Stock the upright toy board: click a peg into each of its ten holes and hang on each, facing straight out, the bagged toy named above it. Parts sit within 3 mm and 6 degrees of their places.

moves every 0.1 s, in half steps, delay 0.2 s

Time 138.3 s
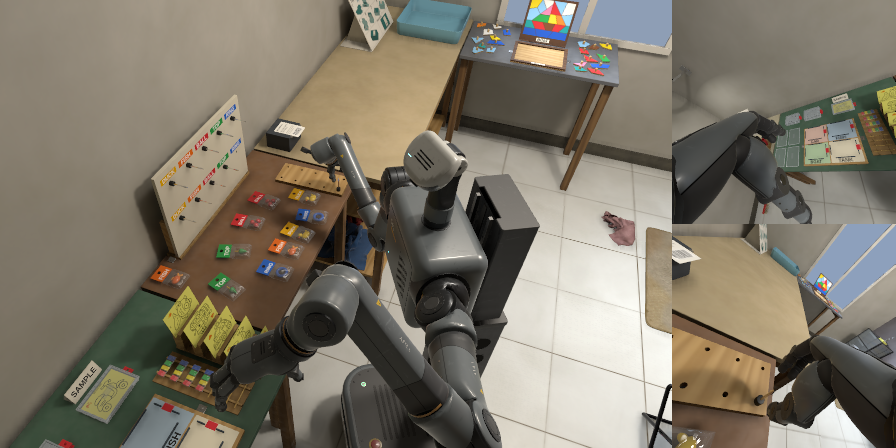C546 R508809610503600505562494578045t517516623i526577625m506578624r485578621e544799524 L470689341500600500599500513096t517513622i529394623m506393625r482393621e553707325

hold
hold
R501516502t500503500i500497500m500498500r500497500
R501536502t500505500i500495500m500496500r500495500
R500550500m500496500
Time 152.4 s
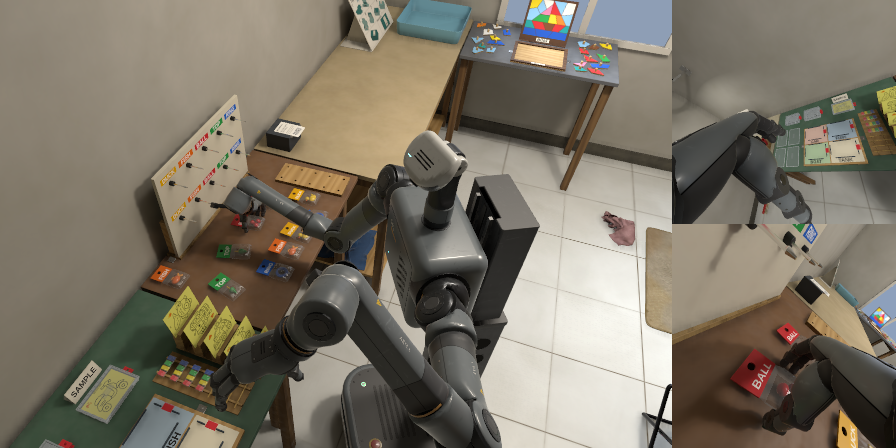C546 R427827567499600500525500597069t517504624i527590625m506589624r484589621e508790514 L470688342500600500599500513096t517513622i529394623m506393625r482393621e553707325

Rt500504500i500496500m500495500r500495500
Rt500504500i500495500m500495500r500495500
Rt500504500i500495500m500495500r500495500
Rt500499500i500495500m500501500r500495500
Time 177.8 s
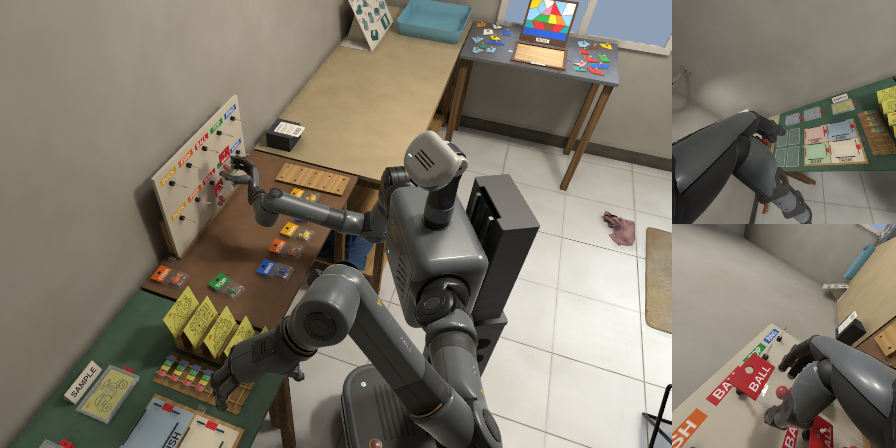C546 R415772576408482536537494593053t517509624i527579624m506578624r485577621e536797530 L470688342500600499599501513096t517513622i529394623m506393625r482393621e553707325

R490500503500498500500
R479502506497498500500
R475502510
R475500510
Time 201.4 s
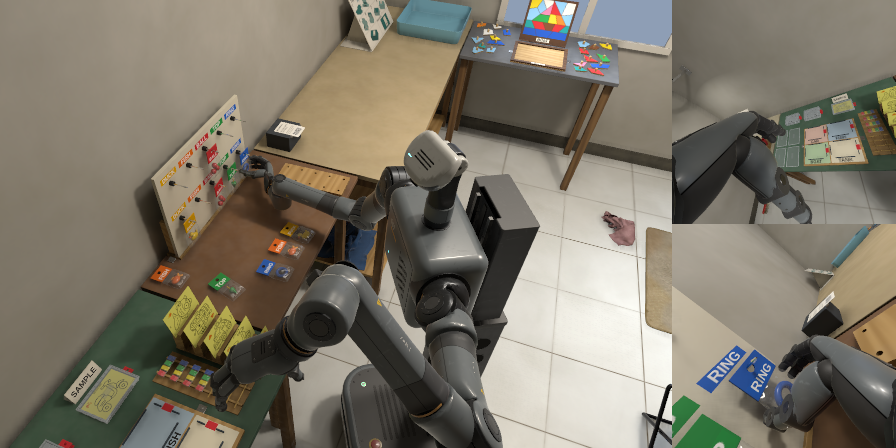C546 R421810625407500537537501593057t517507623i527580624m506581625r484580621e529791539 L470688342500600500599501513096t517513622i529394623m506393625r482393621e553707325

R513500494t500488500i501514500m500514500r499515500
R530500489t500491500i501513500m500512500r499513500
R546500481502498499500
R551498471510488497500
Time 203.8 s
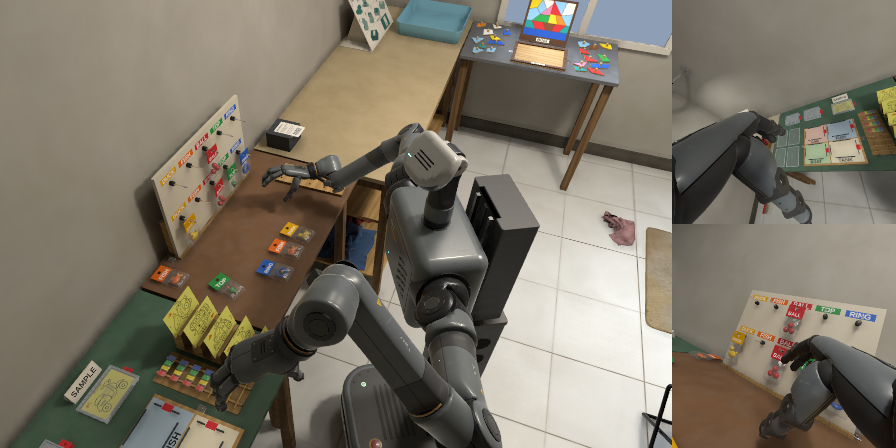C546 R451807585436568465426433504084t517497623i528597625m506597625r483597621e566741575 L470688342500600499599501513096t517513622i529394623m506393625r482393621e553707325

R515492462533462481500e474438503
R514494460532460479500e477456500
R514494460531458478500e479464499
R517494461528456477500e473468499
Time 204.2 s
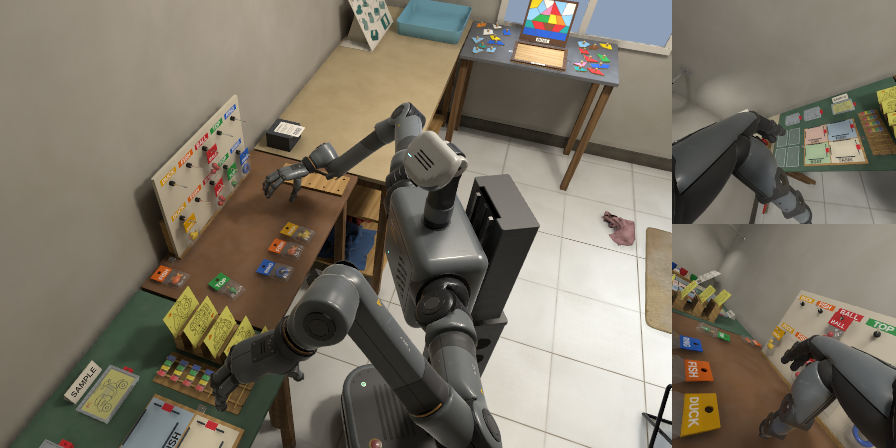C546 R456806576457586471421449466084t517497623i528597625m506597625r483597621e560725578 L470688342500600499599501513096t517513622i529394623m506393625r482393621e553707325

R515494462528458477500e470474498
R514496463528458477500e468480498
R514500466528458477500e462484497
R510510468526464479500e461484496
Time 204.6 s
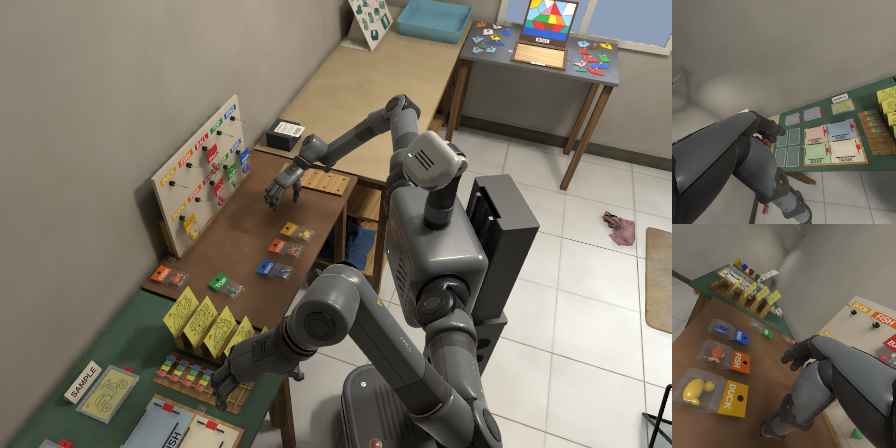C546 R460805569478595480429470436084t517497623i528597625m506597625r483597621e555718577 L470688342500600499599501513096t517513622i529394623m506393625r482393621e553707325

R506518472520470484500e458488496
R499532483511482491500e454490494
R492540496503494497500e448484490
R494528505
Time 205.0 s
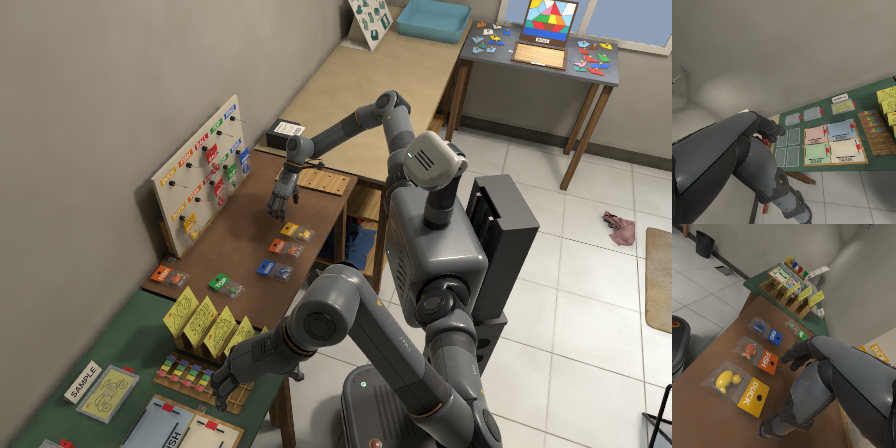C546 R463807561499600498450498413084t517497623i528597625m506597625r483597621e546715577 L470688341500600500599500513096t517513622i529394623m506393625r482393621e553707325

hold
hold
hold
hold
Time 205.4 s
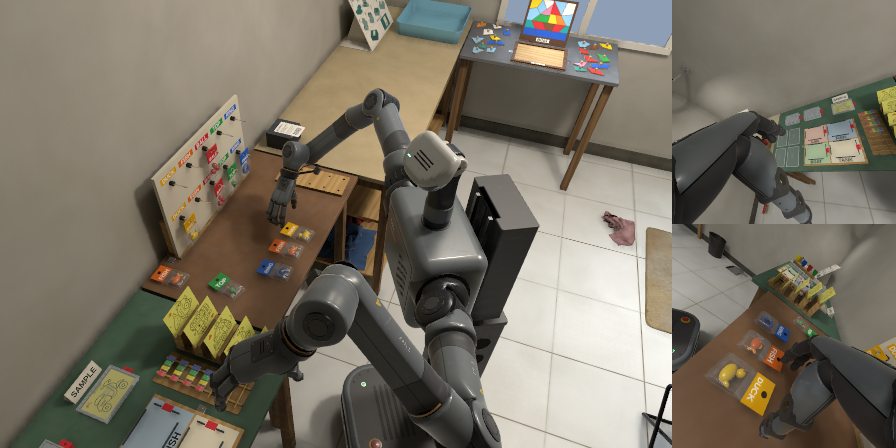C546 R462813561500600500453500412084t517497623i528597625m506597625r483597621e539712575 L470688342500600499599500513096t517513622i529394623m506393625r482393621e553707325

hold
R529512482t500503500i500497500m500497500r500498500e539520510
R556522468t500506500i499495500m500495500r500496500e572540516
R566532470i499495500r500496500e575546514
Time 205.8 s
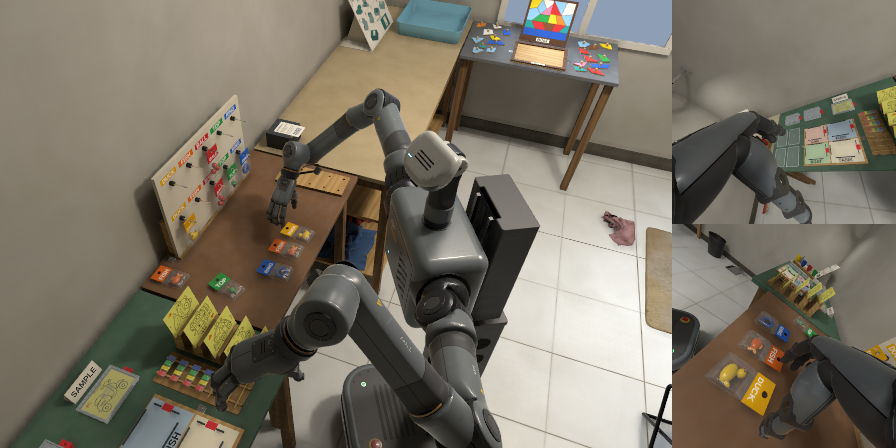C546 R462813561500600500453500412084t517497623i528597625m506597625r483597621e539713575 L470688342500600499599501513096t517513622i529394623m506393625r482393621e553707325

R557540472t500505500i499495500m500495500r500496500e558544508
R539546479t500505500i499495500m500495500r500495500e537544504
R520542486t500505500i499495500m500495500
R509532492t500505500i499495500m500495500r500495500
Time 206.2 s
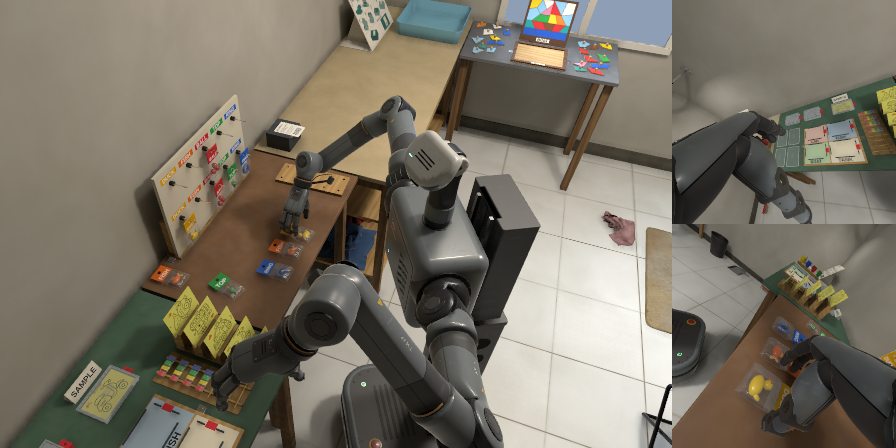C546 R474820554500600500453500412073t517503624i528592625m506592625r483593621e553722578 L471688342499600499599501513096t517513622i529394623m506393625r482393621e553706325

R503520497t500505500i499495500m500495500r500495500
R501510502t499505500i500495500m500495500r500495500
Rt499504500i500495500m500495500r500495500
Rt500504500i500495500m500495500r500495500
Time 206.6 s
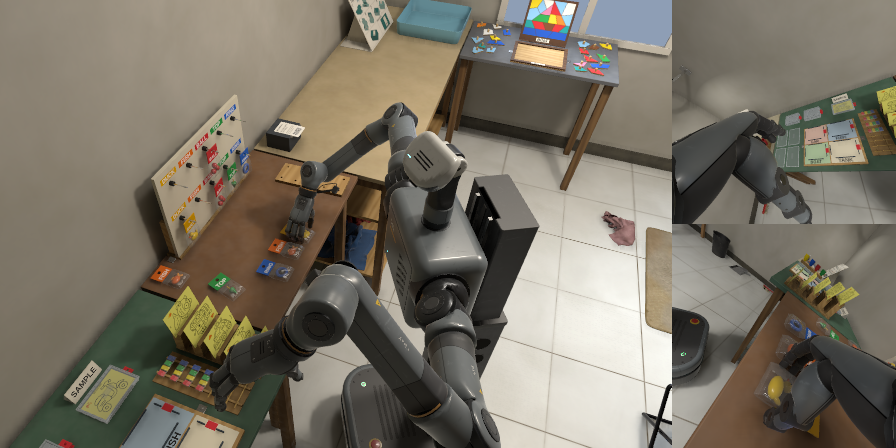C546 R477827553500600500453500412061t517508624i527585625m506586625r484587621e555727578 L470688342500600500599500513096t517513622i529394623m506393625r482393621e553707325

R500500500t500499500i500495500m500499500r500495500
Rt500503500i500499500r501494500
Rt500508500i500498500m500499500
Rt501510500r500499500
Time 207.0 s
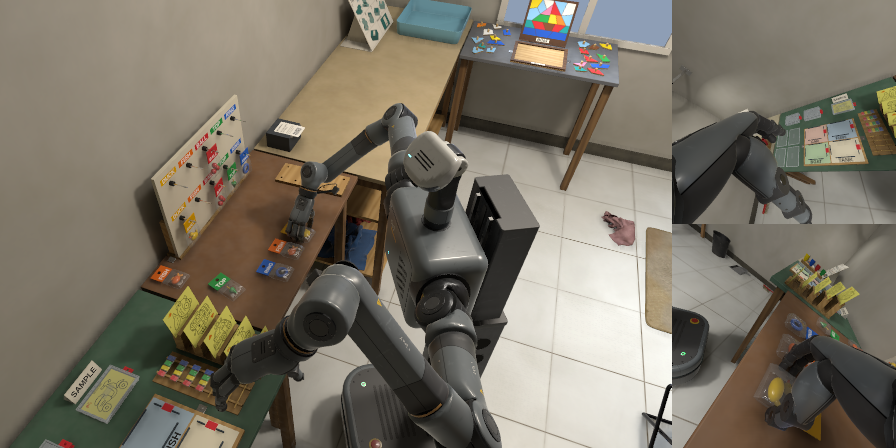C546 R477827553500600499453500412055t517510624i527581625m506582625r484581621e554727578 L470688342500600499599500513096t517513622i529394623m506393625r482393621e553707325

Ri500497500m500497500
Rm500497499
Rt500508499i500496499
hold
Ri500496500
Rm500498500
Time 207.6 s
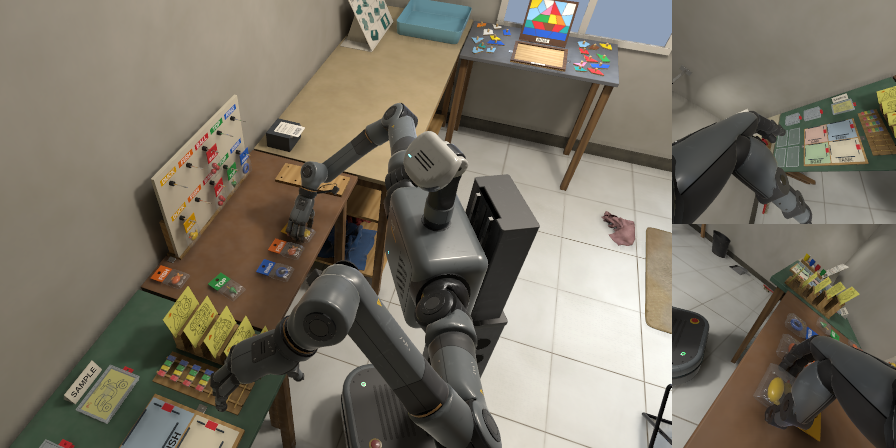C546 R477827553500600500453500412053t517511624i527581625m506581625r484581621e554727578 L470688342500600499599500513096t517513622i529394623m506393625r482393621e553707325

hold
R500496500
R502480499
R502460496500500503500e522484498
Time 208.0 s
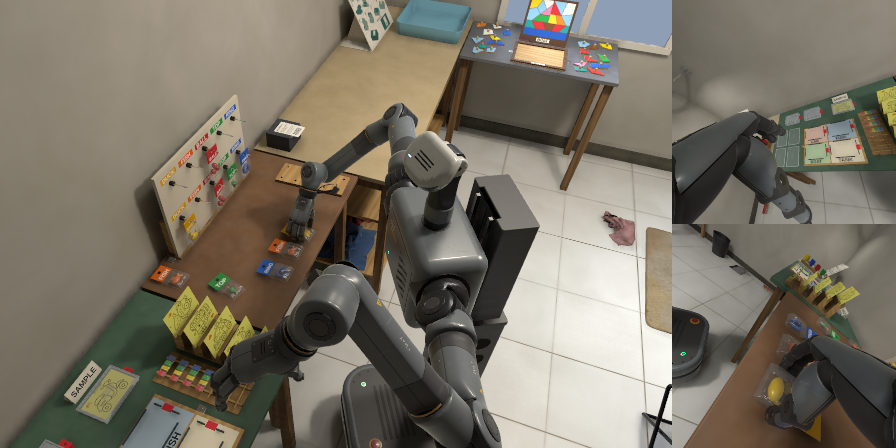C546 R477827553500600500453500412054t517511623i527581625m506582625r484581621e554727578 L470688342500600499599500513096t517513622i529394623m506393625r482393621e553707325

R495444491502498512500e546500496
R486438489502498522500e563526495
R470446485503496536500e568554489
R456460481506494549500e566570483
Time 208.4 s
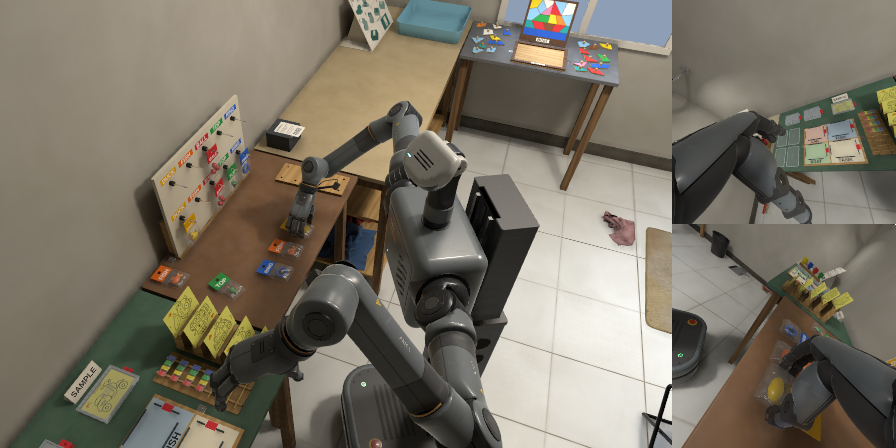C546 R476820552496600500453498412053t517511623i527581625m506582625r484581621e560726578 L470688342500600499599500513096t517513622i529394623m506393625r482393621e554706325

R448468477507494556500
R444468476508496555500
R443468474511498555500
R440466474513500554500
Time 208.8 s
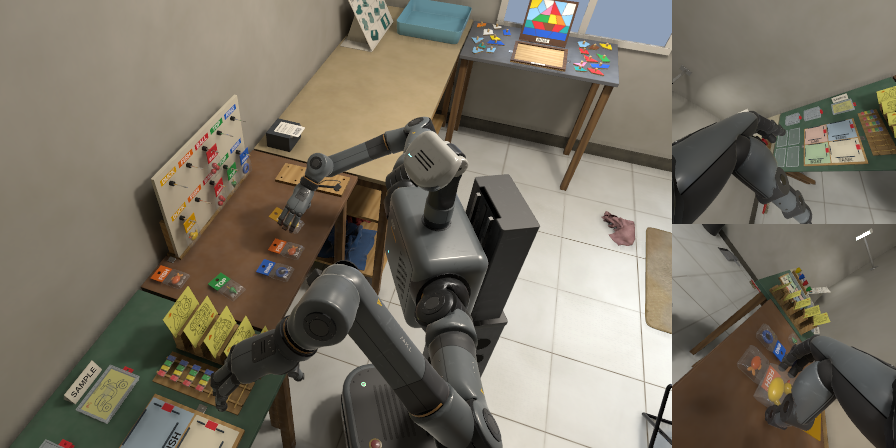C546 R467810548463593504459487410053t517511623i527581625m506582625r484581621e573739574 L470688342500600499599500513096t517513622i529394623m506393625r482393621e553707325

R435466470516502554500
R430464467518506555500
R424460466522508552500
R417456464522510549500
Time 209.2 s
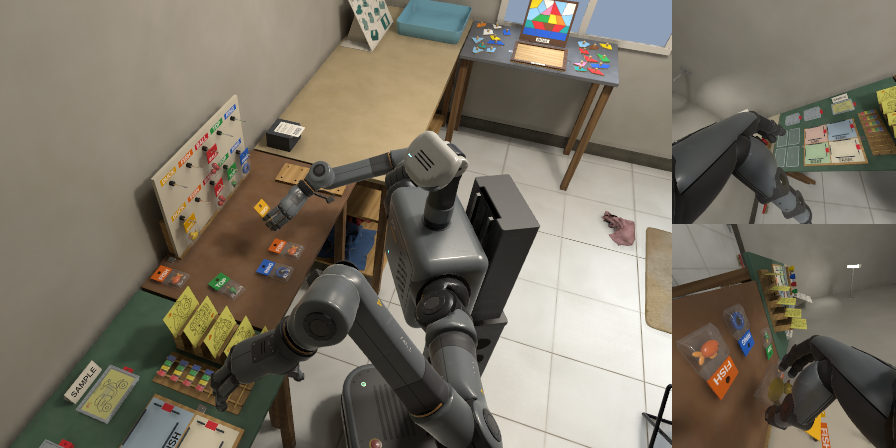C546 R454802544433574511465481408053t517511623i527581625m506582625r484581621e577756568 L470688342500600499599500513096t517513622i529394623m506393625r482393621e553707325

R407454462525512547500
R402450461528512544500
R396446458529510539500
R392446459529508533500
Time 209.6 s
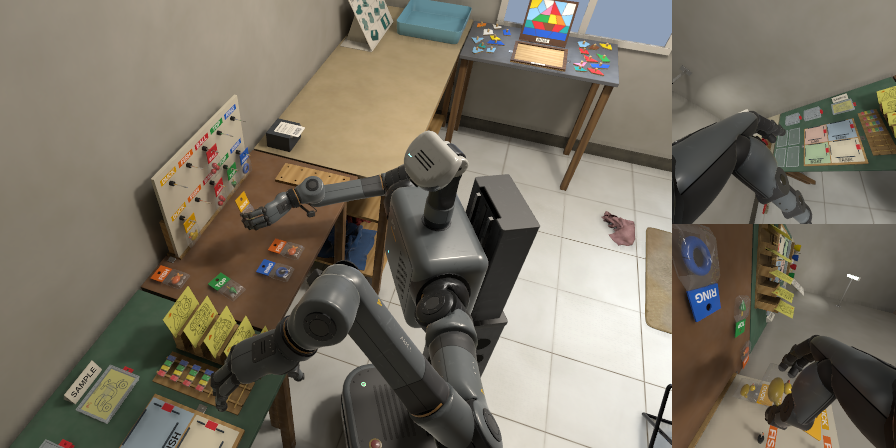C546 R436792537412540525466483408053t517511623i527581625m506582625r484581621e569773560 L470688342500600499599501513096t517513622i529394623m506393625r482393621e553707325

R395452469526504525500
R404460480521500516500
R425476496512500508500
R452492511
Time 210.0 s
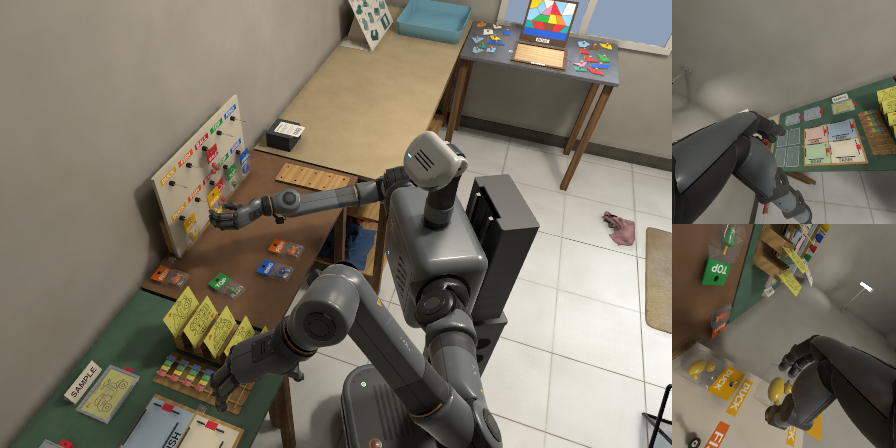C546 R413780529408508537462494408053t517511623i527581625m506582625r484581621e547781557 L470688341500600499599501513096t517513622i529394623m506393625r482393621e553707325

R478502510
hold
hold
hold
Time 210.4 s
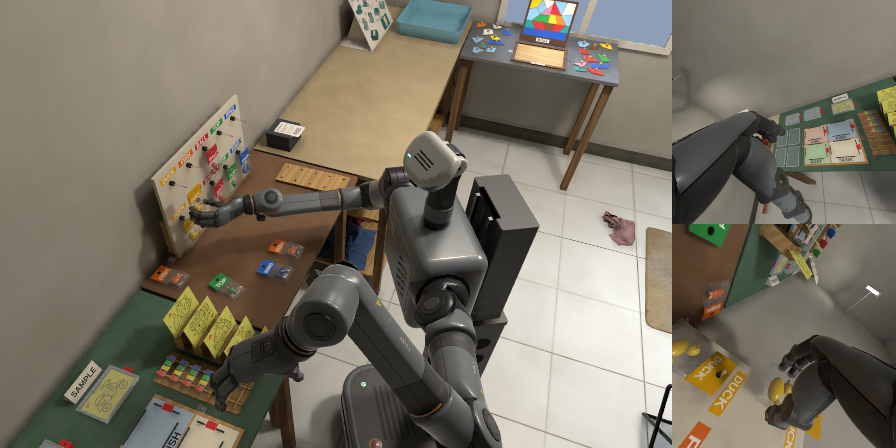C546 R398775528407500538462498407053t517511623i527581625m506582625r484581621e536783553 L470688341500600499599500513096t517513622i529394623m506393625r482393621e553707325

R500500500
Rt499508500
hold
hold
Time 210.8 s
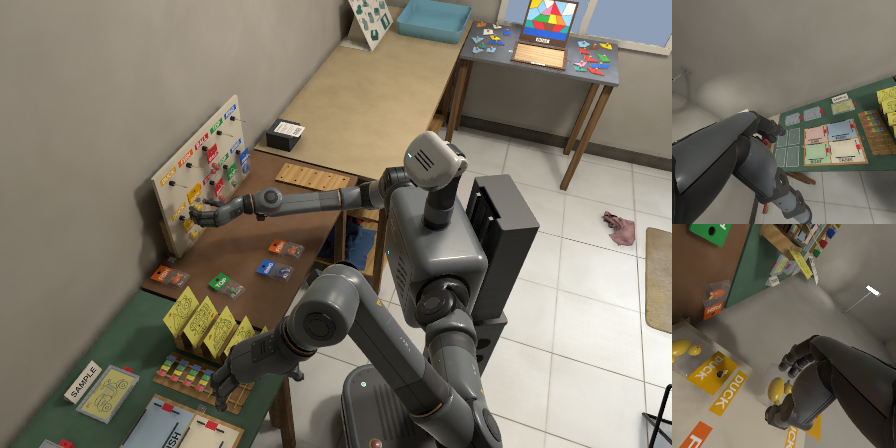C546 R398775528407500538462498407053t517511623i527581625m506582625r484581621e536783553 L470688342500600499599500513096t517513622i529394623m506393625r482393621e553707325

R483498514500498500500
R467498526
R466500522498498501500
R473502514
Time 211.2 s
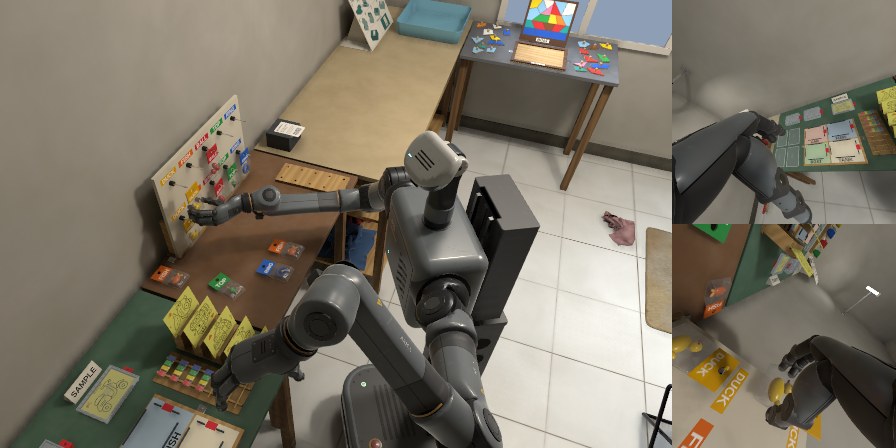C546 R396775530407500537463498407053t516511624i527581625m506582625r484581621e535784551 L471688342499600499599501513096t517513622i529394623m506393625r482393621e553707325

R475500510
R475498510
R476500509
R481504508
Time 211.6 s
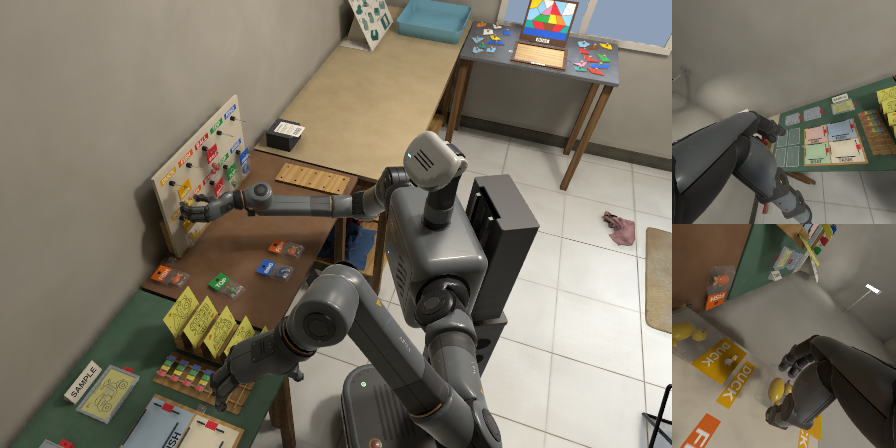C546 R390775534407500536464498407053t516511624i527581625m506582625r484581621e529787545 L470688342500600499599500513096t517513622i529394623m506393625r482393621e553707325

R488506504
R494506502
hold
hold
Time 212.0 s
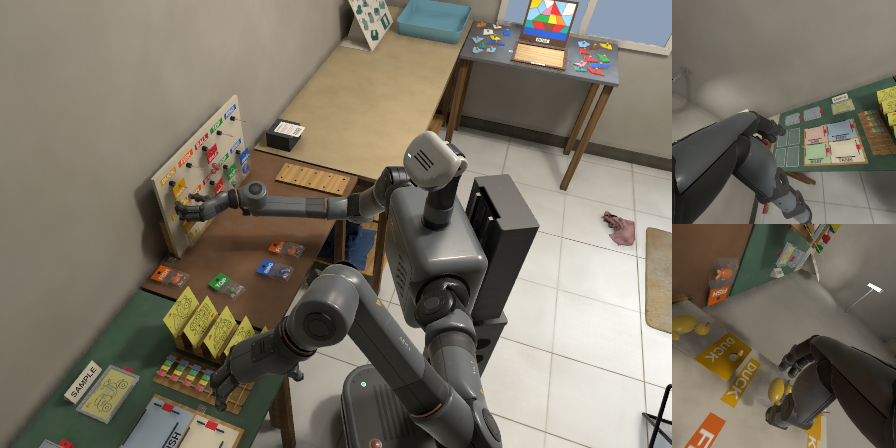C546 R386776535407500536464498407053t516511624i527581625m506582625r484581621e525788542 L470688342500600499599500513096t517513622i529394623m506393625r482393621e553707325

hold
hold
Rt501508500
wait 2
R501500502t500504500i500498500m500499500r500499500
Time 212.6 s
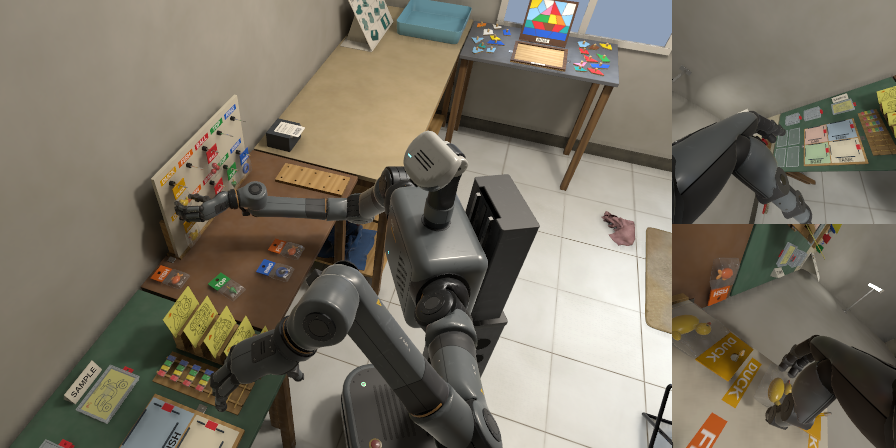C546 R386776535407500537463498407053t516511624i527581625m506582625r484581621e525788542 L470688342500600499599500513096t517513622i529394623m506393625r482393621e553707325

R501502502t499500500i500499500m500499500r500501500
Rt500499500i500501500m500501500
Rt500498500i500502500m500502500r500502500
R502500499t500498500i500503500m500503500r500503500
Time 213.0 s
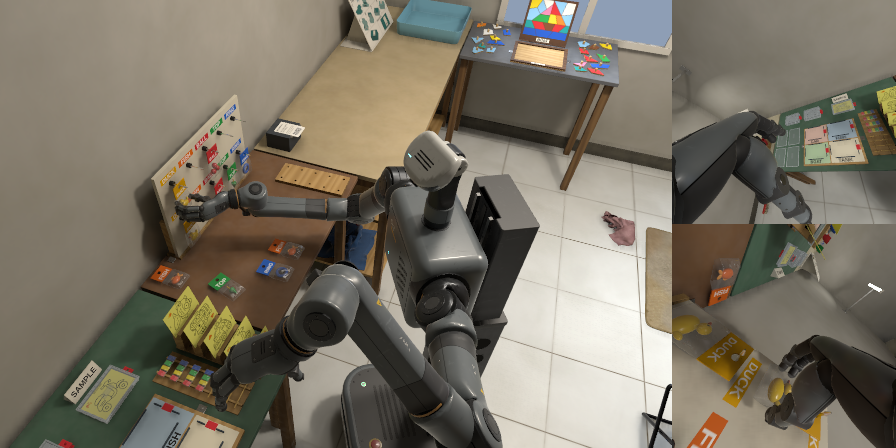C546 R386776535407500537463498407055t516510624i527581625m506582625r484581621e525788542 L470688342500600499599500513096t517513622i529394623m506393625r482393621e553707325

R503500497t500497500i500503500m500504500r500503500
R507500497t500492500i501509500m500508500r499509500
R513500494t501488500i501513500m500513500r499513500
R530500489t501488500i501513500m500512500r499513500
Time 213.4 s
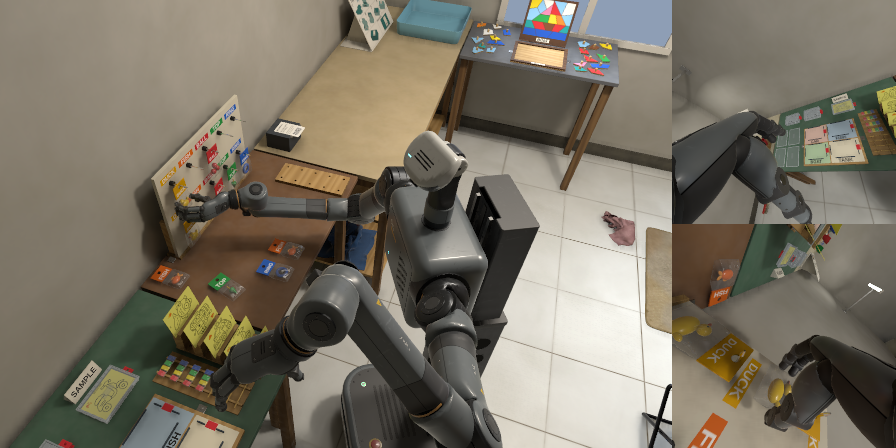C546 R386776535407500537463498407061t516507624i527584625m506585625r484584621e525788542 L470688342500600499599500513096t517513622i529394623m506393625r482393621e553707325

R543502480497500500500
R543508473483506504500
R536516468467514506500
R525524464456520502500
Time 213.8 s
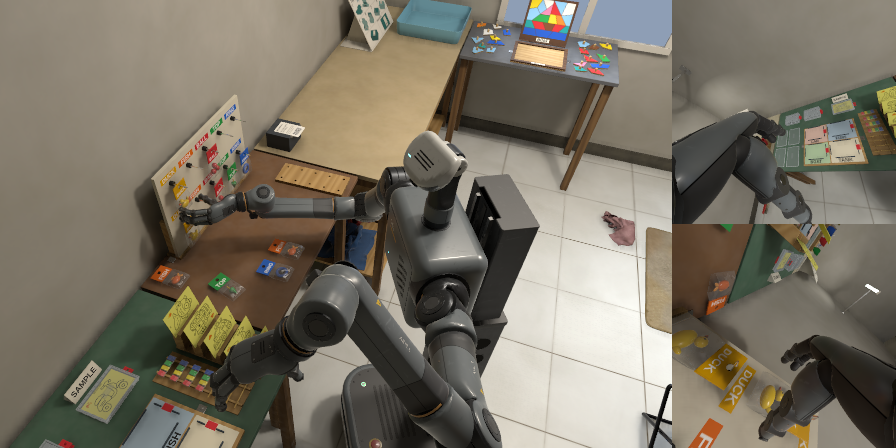C546 R392777532407500537463497407087t517495624i528598625m506598625r483598622e531788544 L470688342500600500599500513096t517513622i529394623m506393625r482393621e553707325

R518526465452522498500
R515524465452522492500
R515520467452520485500
R516522472456514474500
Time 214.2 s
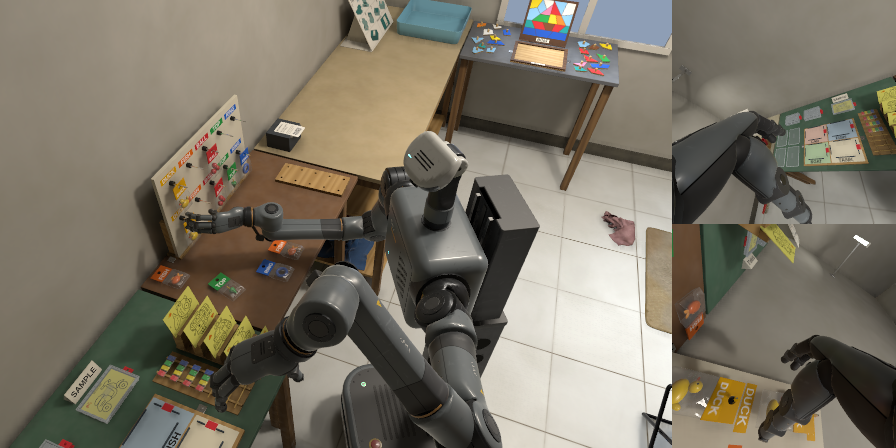C546 R399783524414515548450466421088t517494624i528599625m506598625r483599621e538796531 L470689341500600500599500513096t517513622i529394623m506393625r482393621e553707325

R514526473461510465500
R513526472466506458500
R513524472468500454500
R511524473469496453500
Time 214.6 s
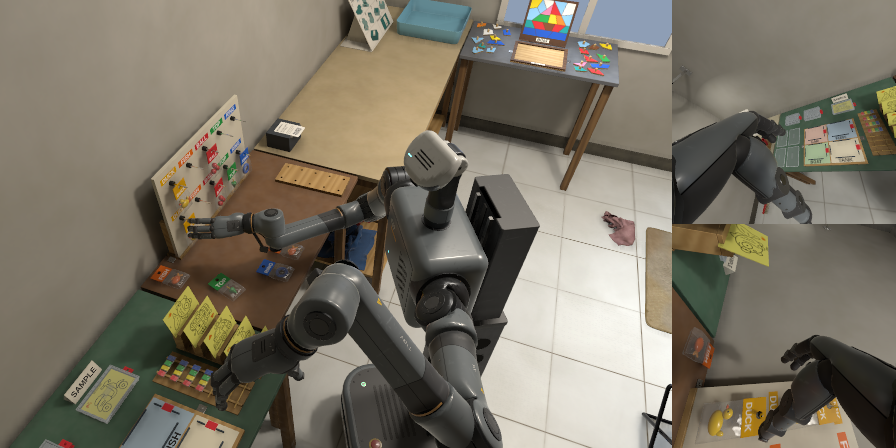C546 R402789518425547547434456439088t517494624i528599625m506599625r483599621e535788545 L470688342500600499599501513096t517513622i529394623m506393625r482393621e553707325

R510522477473492450500
R511520478475486450500
R508520478478482451500
R508520478481478451500
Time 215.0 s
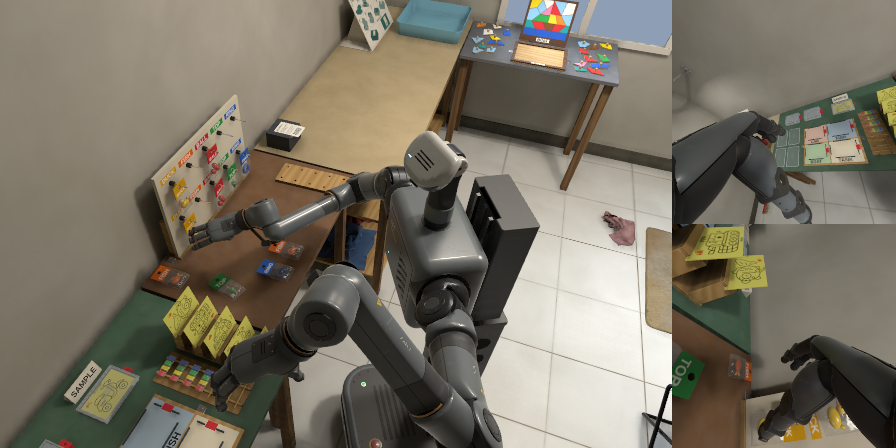C546 R405795512447579531423469444088t517494624i528599625m506599625r483599621e526777556 L470688342500600499599501513096t517513622i529394623m506393625r482393621e553707325

R506520479482476453500
R506520482484472454500e452454501
R505522481482470455500e450472486
R502530483484472461500
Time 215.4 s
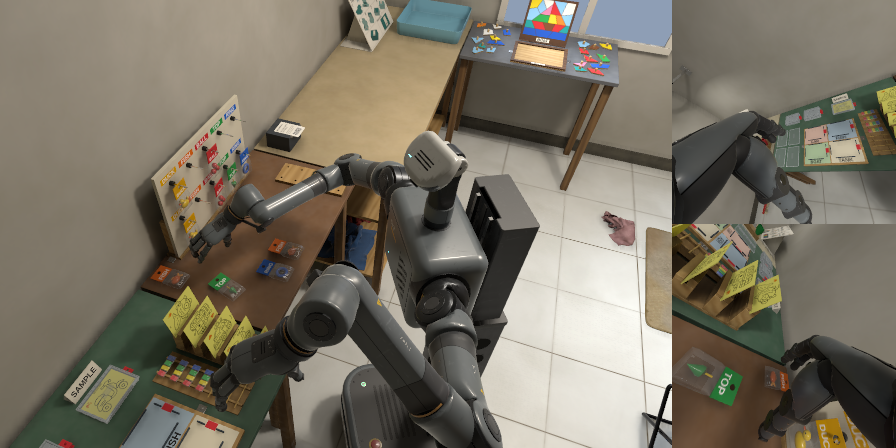C546 R408800507475596513426489434088t517494624i528599625m506599625r483599621e516763562 L470688341500600499599501513096t517513622i529394623m506393625r482393621e553707325

R499540486488478469500
R494546492493486482500
R492544499
R495528504
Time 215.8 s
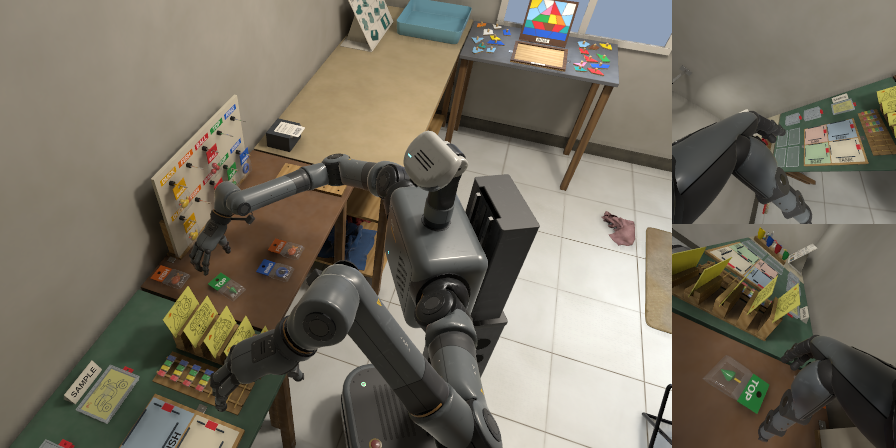C546 R409808503499600500438500421088t517494624i528599625m506599625r483599621e506759557 L470688342500600499599501513096t517513622i529394623m506393625r482393621e553707325

hold
hold
hold
hold
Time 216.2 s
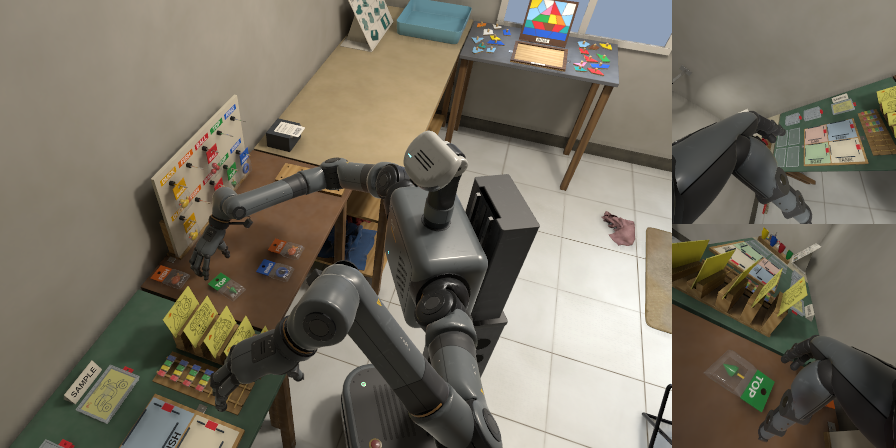C546 R408813503500600500439500421088t517494624i528599625m506599625r483599621e504761555 L470688342500600499599501513096t517513622i529394623m506393625r482393621e553707325

R524512476t500503500i500496500m500496500r500496500
R549526455
R555538450t500503500i500496500m500496500
R549542455497500500500t500502500i500497500m500496500r500496500
R536546468t500503500i500496500m500496500r500496500
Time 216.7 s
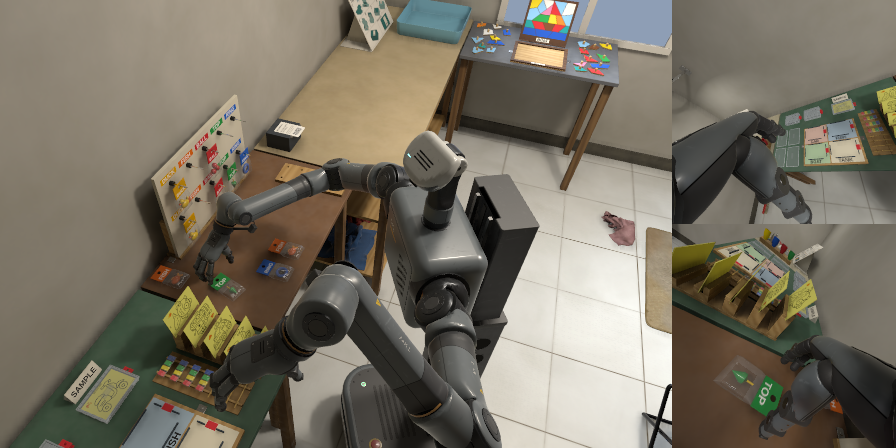C546 R413815498500600500439500421082t517497624i528595625m506596625r483596621e507763556 L470688342500600499599500513096t517513622i529394623m506393625r482393621e553707325

R521544481500500500500m500495500r500496500
R508532491i500496500m500495500r500496500
R503520497t500502500i500496500m500495500r500496500
R501510502m500495500r500496500
